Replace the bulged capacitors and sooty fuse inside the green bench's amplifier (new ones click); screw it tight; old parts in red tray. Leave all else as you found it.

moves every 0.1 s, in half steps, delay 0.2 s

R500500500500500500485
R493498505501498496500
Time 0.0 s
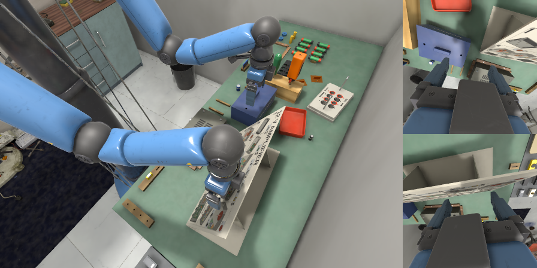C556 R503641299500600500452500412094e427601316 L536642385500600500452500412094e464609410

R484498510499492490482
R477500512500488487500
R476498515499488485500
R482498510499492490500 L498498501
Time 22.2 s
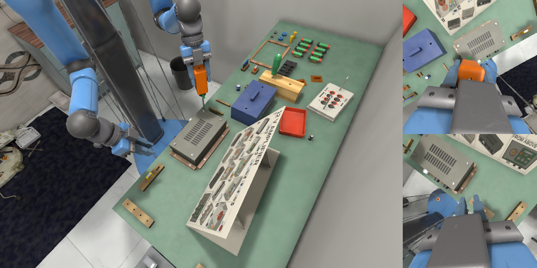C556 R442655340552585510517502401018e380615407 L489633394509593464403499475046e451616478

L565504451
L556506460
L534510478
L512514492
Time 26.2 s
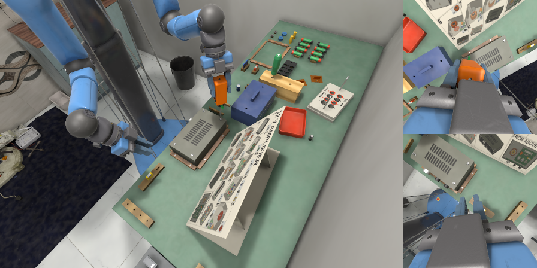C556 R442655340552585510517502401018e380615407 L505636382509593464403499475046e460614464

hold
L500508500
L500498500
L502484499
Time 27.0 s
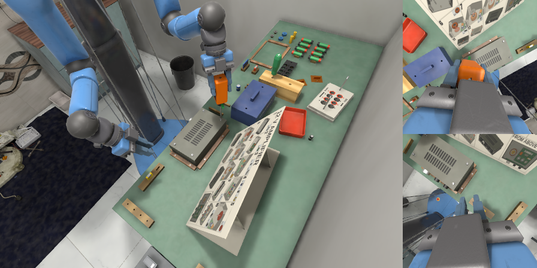C556 R442656340552585511517502401018e380615407 L505634382509593464403499475046e461614463

L445498425
L440502418
L439500417
L439500417
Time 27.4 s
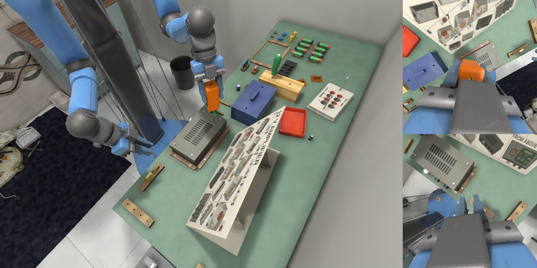C556 R442655340552585510517502401018e380615407 L496632370509593464403500474046e461613456

L438500419
L445500427
L453500439
L471508461
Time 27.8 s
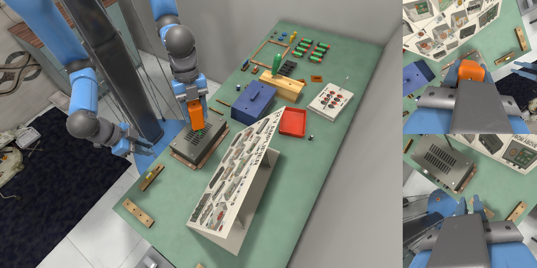C556 R442655340552585510517502401018e380615407 L483633351509593465403500474046e459609444

L487514484
L497510499
hold
hold
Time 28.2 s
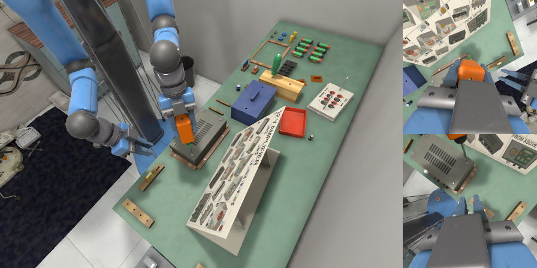C556 R442656340552585510517502401018e380615407 L476635342509593464403500475046e458606438

hold
L500500500
L501504502
L501508502
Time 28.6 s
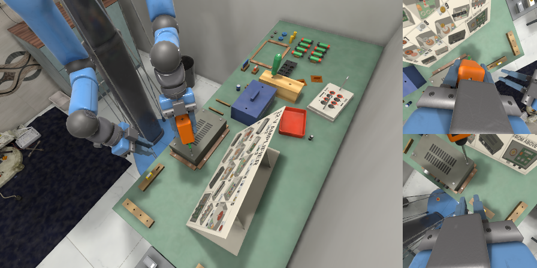C556 R442655340552585510517502401018e380615407 L476635342509593464403499475046e458606438

L499512503
L499514503
L500514500
L500516500
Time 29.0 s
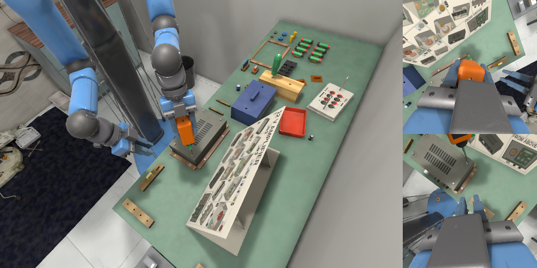C556 R442655340552585510517502401018e380615407 L476637342509593464403499475046e458606438

L500514500502500499500
hold
hold
hold
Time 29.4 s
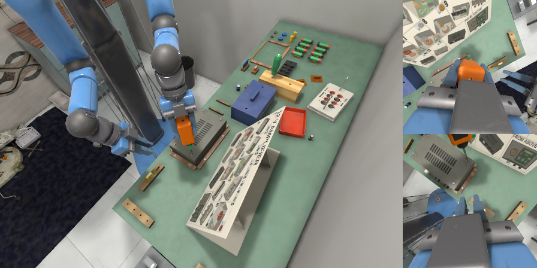C556 R442655340552585510517502401018e380615407 L476638342509593464403500475046e457606439

hold
hold
hold
hold
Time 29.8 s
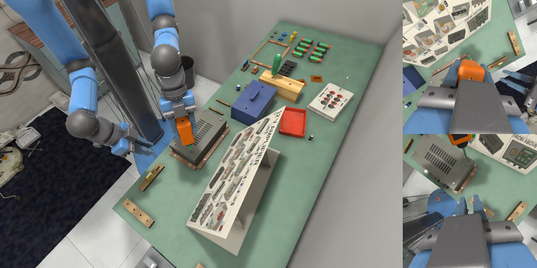C556 R442655340552585510517502401018e380615407 L476637342509593464403500475046e457606438

hold
hold
hold
hold
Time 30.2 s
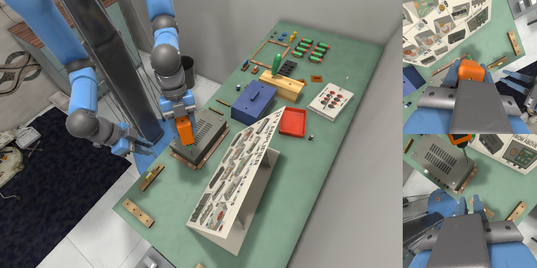C556 R442655340552585510517502401018e380615407 L476637342509593464403500475046e457606438

hold
hold
L503516501
hold
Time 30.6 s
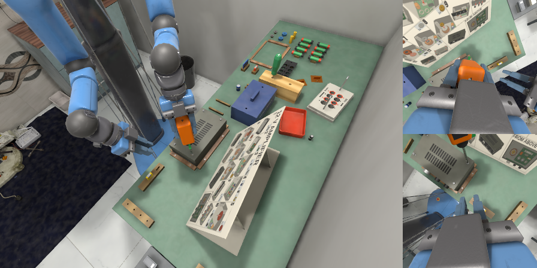C556 R442655340552585510517502401018e380615407 L476637342509593464403500475046e457606438

hold
hold
hold
L501516502
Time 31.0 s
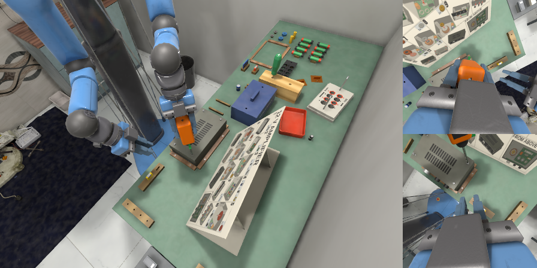C556 R442655340552585510517502401018e380615407 L476637342509593464403500475046e458606438

hold
hold
hold
L503516501
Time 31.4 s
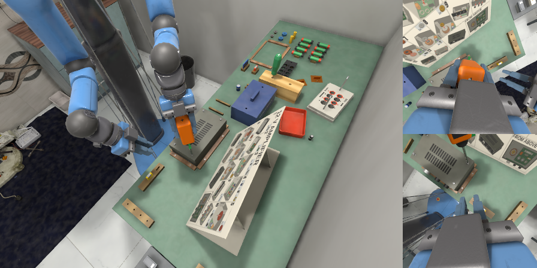C556 R442655340552585510517502401018e380615407 L476637342509593464403500475046e458606438

hold
hold
hold
L501508502
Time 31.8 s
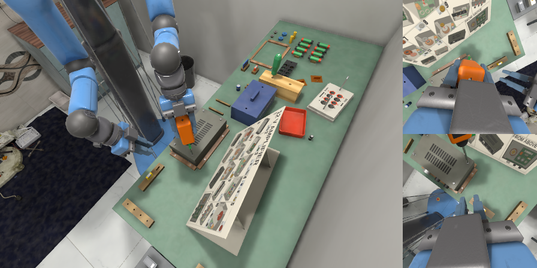C556 R442655340552585510517502401018e380615407 L476637342509593464403500475046e458606438

L501500502
L500488500
L498478501
L488472508
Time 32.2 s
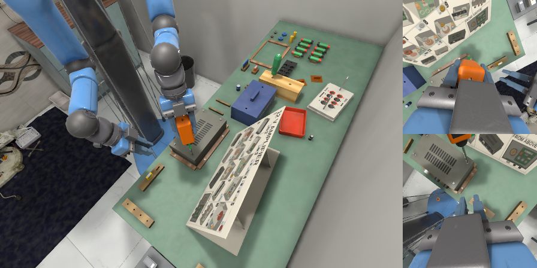C556 R442655340552585510517502401018e380615407 L476637342509593464403500475046e458606438

L473478521
L451490536
L434500547
L434504547
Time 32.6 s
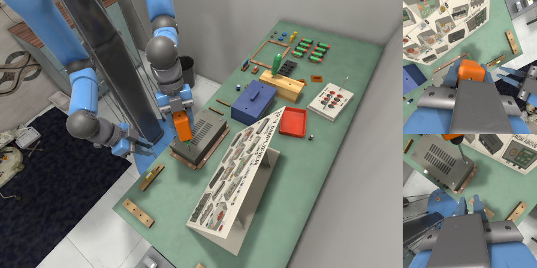C556 R442655340552585511517502401018e380615407 L473632344509593465403500475046e457606439

L445506542
L466512526
L485516510
L496510502
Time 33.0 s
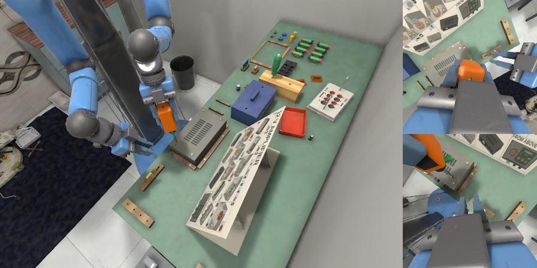C556 R442655340552585510517502401018e380615407 L460633354509593465403500475046e452611448

L500502500
hold
hold
L498500501
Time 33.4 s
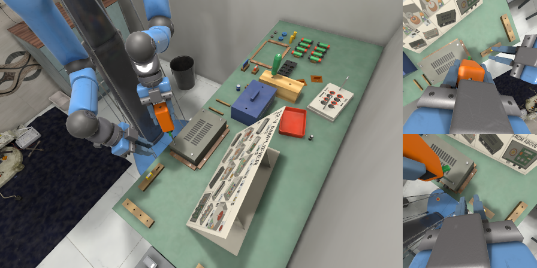C556 R442655340552585510517502401018e380615407 L458636355509593465403500475046e451611450

L499502498
L499508498
L500512500
L499514503
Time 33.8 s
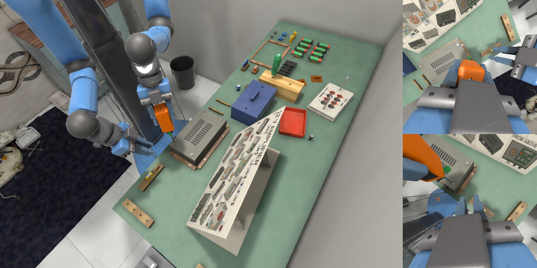C556 R442655340552585510517502401018e380615407 L458636355509593465403500475046e451611450

L500514500
L500514500
hold
hold
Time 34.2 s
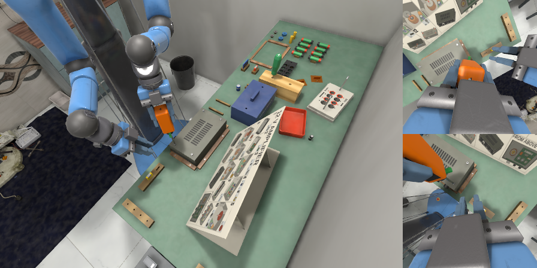C556 R442655340552585510517502401018e380615407 L458638355509593465403500475046e451611450

hold
hold
hold
hold
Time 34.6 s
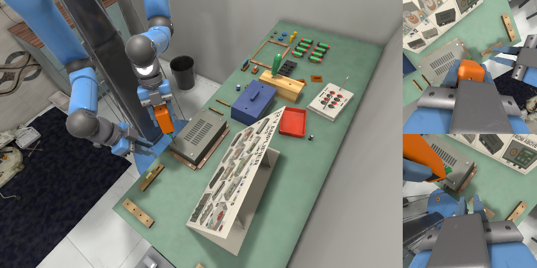C556 R442655340552585510517502401018e380615407 L458637355509593465403500475046e451611450

hold
hold
hold
hold
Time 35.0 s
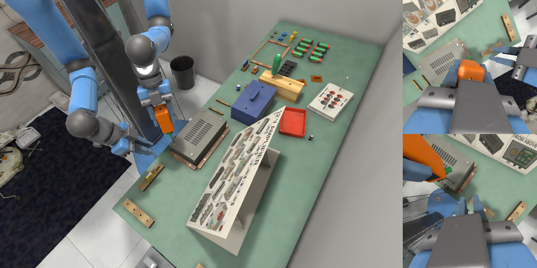C556 R442655340552585510517502401018e380615407 L458637355509593465403500475046e451611450

hold
hold
hold
hold
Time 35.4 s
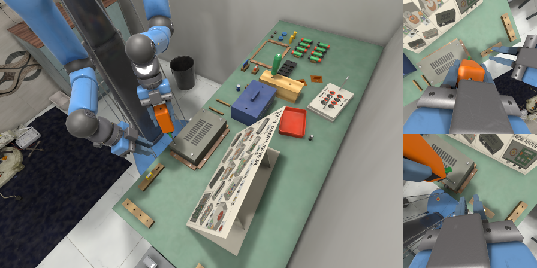C556 R442655340552585510517502401018e380615407 L458637355509593465403500475046e451611450

L500516500
hold
hold
hold
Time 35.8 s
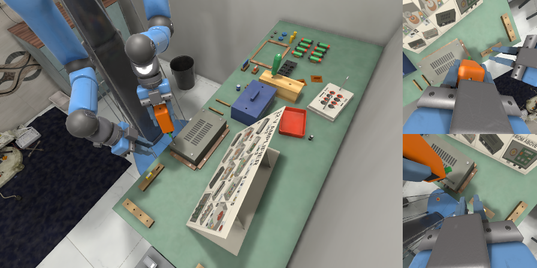C556 R442655340552585510517502401018e380615407 L458637355510593465403500475046e451611450

hold
L502516499
hold
hold
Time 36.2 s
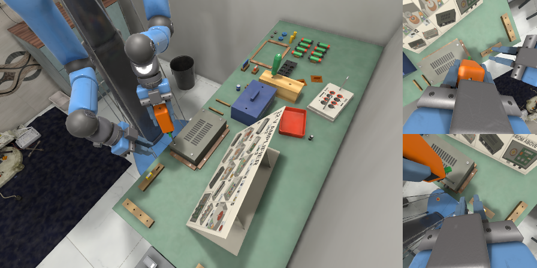C556 R442655340552585510517502401018e380615407 L458637355510593465403500475046e451611450

hold
hold
hold
hold
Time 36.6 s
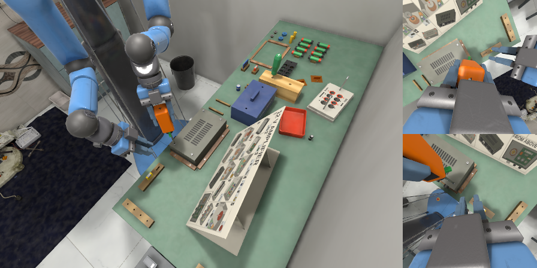C556 R442655340552585510517502401018e380615407 L458637355509593465403500475046e451611450

L500508500
L500496500
L502482499
L506468499500498500500
